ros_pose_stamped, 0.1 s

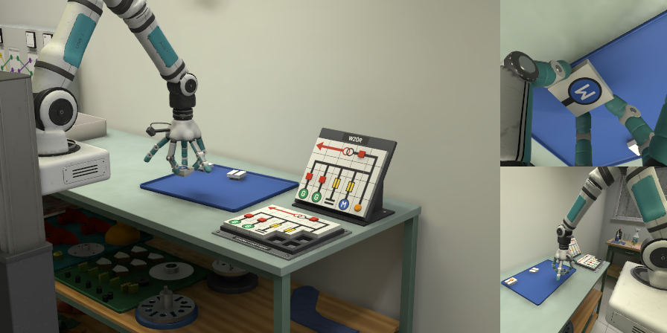R 505 14 966, 0 2 -100, 98 20 1, 49, tips 0 -33 147, 112 -36 129, 18 26 146, -19 26 147, -119 -38 123. Base. Camera -882 -1652 1574, 68 68 -27, 70 -71 -1
pose: {position: {x: 0.5055, y: 0.0142, z: 0.9661}, orientation: {x: -0.630, y: -0.776, z: -0.009, w: 0.007}}
gripper: {position: 0.0493}
thumb: {thumb_x: 0.0000, thumb_y: -0.0334, thumb_z: 0.1468}
index: {index_x: 0.1122, index_y: -0.0361, index_z: 0.1291}
middle: {middle_x: 0.0182, middle_y: 0.0265, middle_z: 0.1465}
ring: {ring_x: -0.0192, ring_y: 0.0261, ring_z: 0.1465}
little: {little_x: -0.1189, little_y: -0.0384, little_z: 0.1228}
base: {forward: 0.0000, left: 0.0000, turn_left: 0.000}

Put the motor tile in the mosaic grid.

pose: {position: {x: 0.4958, y: -0.0358, z: 0.9664}, orientation: {x: -0.564, y: -0.826, z: -0.012, w: 0.007}}
gripper: {position: 0.0347}
thumb: {thumb_x: 0.0000, thumb_y: -0.0260, thumb_z: 0.1443}
index: {index_x: 0.1121, index_y: -0.0360, index_z: 0.1292}
middle: {middle_x: 0.0154, middle_y: 0.0209, middle_z: 0.1446}
ring: {ring_x: -0.0167, ring_y: 0.0210, ring_z: 0.1447}
little: {little_x: -0.1191, little_y: -0.0384, little_z: 0.1227}
base: {forward: -0.0001, left: 0.0001, turn_left: 0.000}
